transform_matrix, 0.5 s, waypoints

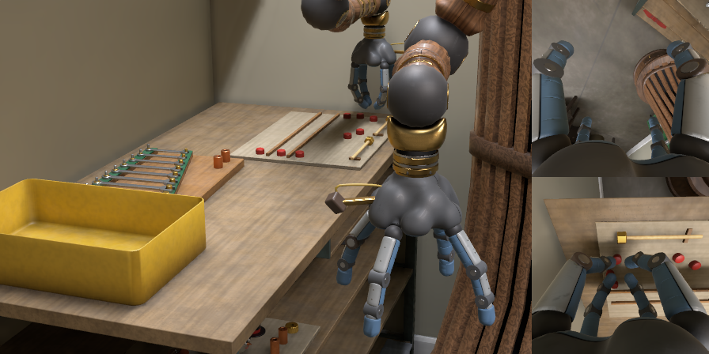R -196 -775 67, 1 1 -100, 100 -7 1, 30, tips 0 -25 179, 25 0 178, 0 24 179, -25 0 179. L 476 328 105, 0 0 -100, 44 -90 0, 195, tips 0 110 179, 110 0 179, 0 -110 179, -110 0 179. Base. Camera 1157 1235 653, -43 -85 -32, -89 46 -2
right matrix: 0.074 0.997 0.014 -0.196 0.997 -0.074 0.007 -0.775 0.008 0.013 -1.000 0.067; gripper: 0.030; thumb: 0.000 -0.025 0.179; index: 0.025 0.000 0.178; middle: 0.000 0.024 0.179; ring: -0.025 0.000 0.179
left matrix: 0.897 0.441 -0.005 0.476 0.441 -0.897 -0.003 0.328 -0.005 0.001 -1.000 0.105; gripper: 0.195; thumb: 0.000 0.110 0.179; index: 0.110 0.000 0.179; middle: 0.000 -0.110 0.179; ring: -0.110 0.000 0.179
base: 0.000 0.000 0.000

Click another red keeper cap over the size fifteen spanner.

right matrix: 0.083 0.997 0.001 -0.204 0.997 -0.083 0.004 -0.777 0.004 0.001 -1.000 0.058; gripper: 0.029; middle: 0.000 0.025 0.179
left matrix: 0.897 0.441 -0.005 0.477 0.441 -0.897 -0.002 0.328 -0.005 0.000 -1.000 0.105
